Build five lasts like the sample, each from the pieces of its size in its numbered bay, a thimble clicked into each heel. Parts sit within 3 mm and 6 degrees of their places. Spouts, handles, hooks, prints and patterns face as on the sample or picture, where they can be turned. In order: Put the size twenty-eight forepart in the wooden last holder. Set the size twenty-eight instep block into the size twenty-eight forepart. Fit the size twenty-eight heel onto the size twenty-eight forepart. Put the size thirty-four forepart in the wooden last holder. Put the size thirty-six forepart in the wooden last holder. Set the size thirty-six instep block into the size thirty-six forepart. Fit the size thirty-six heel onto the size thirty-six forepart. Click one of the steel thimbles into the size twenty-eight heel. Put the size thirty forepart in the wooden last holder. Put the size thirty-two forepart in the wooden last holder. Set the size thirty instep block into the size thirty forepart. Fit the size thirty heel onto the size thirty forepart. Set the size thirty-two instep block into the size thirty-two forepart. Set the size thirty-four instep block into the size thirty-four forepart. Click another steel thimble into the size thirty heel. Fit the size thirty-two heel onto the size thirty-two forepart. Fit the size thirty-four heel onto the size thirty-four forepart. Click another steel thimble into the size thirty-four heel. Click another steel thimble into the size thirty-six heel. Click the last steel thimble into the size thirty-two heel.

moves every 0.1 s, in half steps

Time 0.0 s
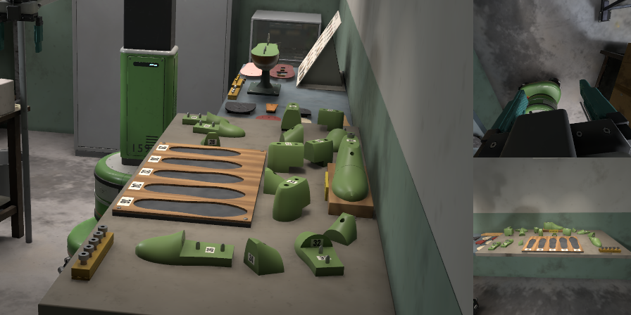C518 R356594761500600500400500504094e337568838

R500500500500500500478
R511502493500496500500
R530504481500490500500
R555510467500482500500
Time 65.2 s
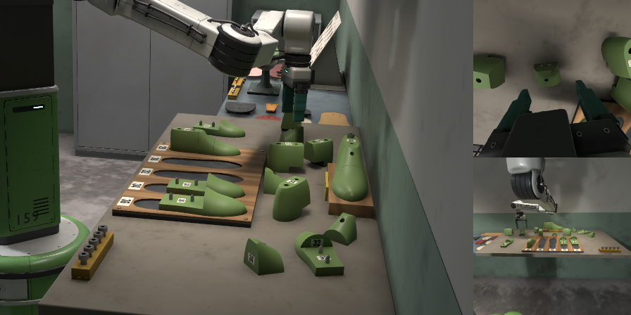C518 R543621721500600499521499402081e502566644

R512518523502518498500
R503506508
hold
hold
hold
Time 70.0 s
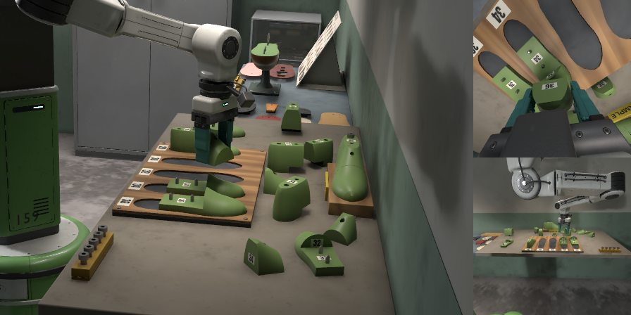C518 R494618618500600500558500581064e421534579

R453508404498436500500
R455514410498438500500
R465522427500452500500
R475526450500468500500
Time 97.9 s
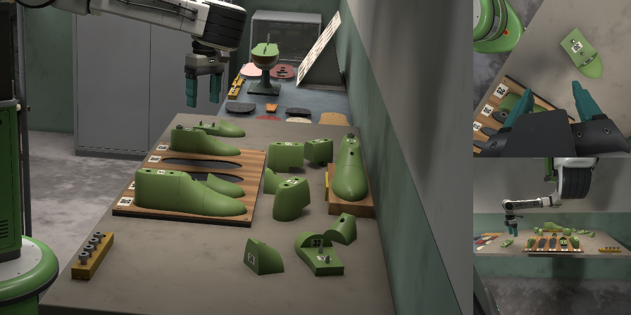C518 R485617726499600501566500575073e494552637

R541530590500426498500
R538536585500432498500e483496592
R528540566500448498500e483500572
R520540540500466498500
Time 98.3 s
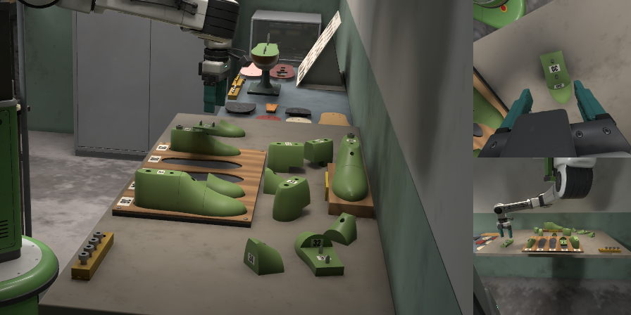C518 R492624742500600500528500596075e491552656

R510526519500482498500
R505510506
hold
hold
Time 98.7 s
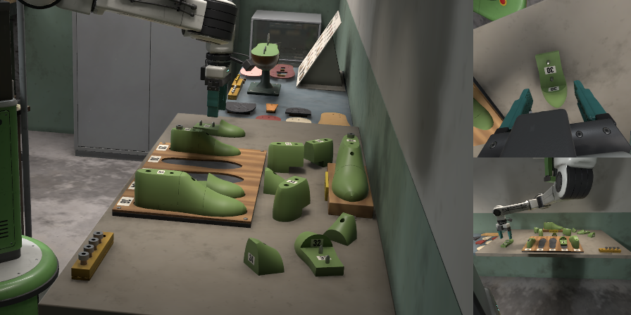C518 R493627743500600500523500597075e490553659

R500526500
R500550502
R500556500
R500546500500502500472
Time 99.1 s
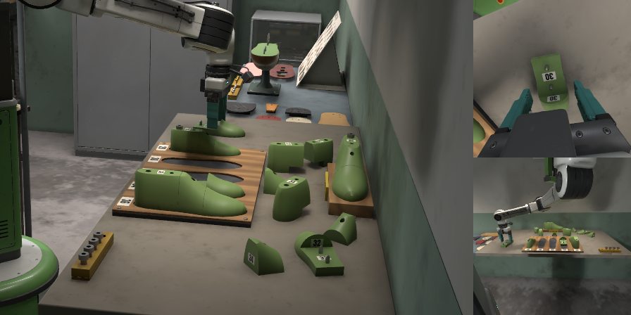C518 R493636744500600500523500597075e488558660

R500532500
R500516500
hold
hold
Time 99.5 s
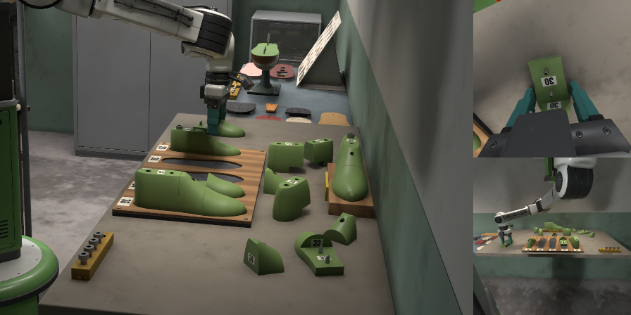C518 R493639743500600500524500597060e487560660

hold
hold
hold
hold
R499476494e509480489
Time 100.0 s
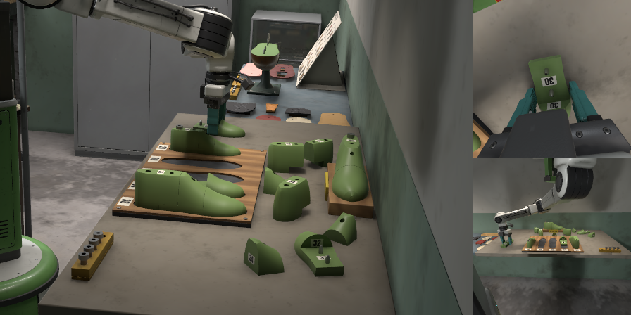C518 R493639743500600500524500597059e487560660

R498452484500498500500
R498436460
R496432434500496500500
R496438412500496500500
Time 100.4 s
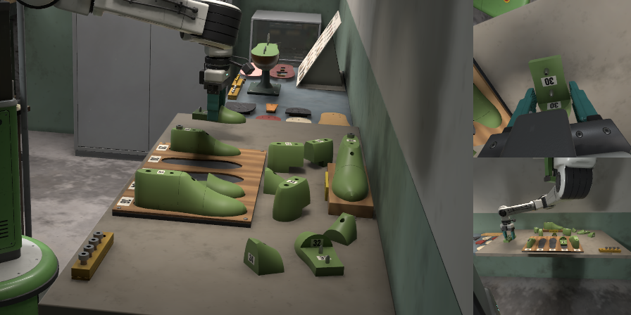C518 R493626733501600500522499598059e492554650

R494450400500496500500e522470397
R494460394500496500500e516472394
R493468390498494502500e508478393
R493476388498494502500e500482392
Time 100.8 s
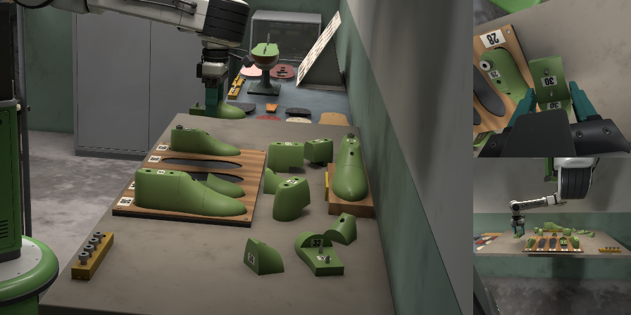C518 R491618710500600500518499598059e495549628

R493480388498494500500e492484392
R493484386498494500500e485482389
R493490386500496500500e475486388
R493502386500496500500e467490389
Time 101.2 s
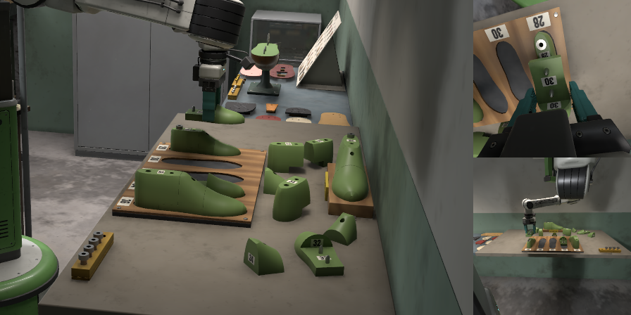C518 R490615686501600501515499599059e492545604

R494516392500494500500
R495542404
R496558422498496500500
R497564452
